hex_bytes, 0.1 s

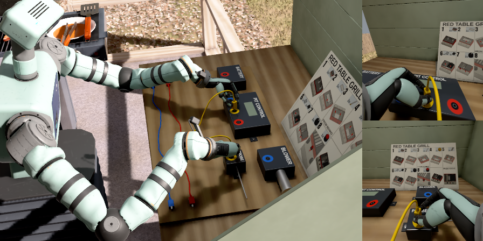R 75 966 1132, 14 70 70, 98 2 -21, 5, tips 13 27 105, 13 51 106, 5 37 55. L 104 967 1376, 43 71 -56, -79 -1 -61, 5, tips 12 -27 104, 13 -52 105, 5 -37 55. Base. Camera 1936, -5 60 80, 100 8 0

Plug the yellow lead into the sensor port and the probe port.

7F3800811800800800FFF8008008008008008008008008007F0800810800800800FFF7FA7F17FC7FC80F802800800800800800800
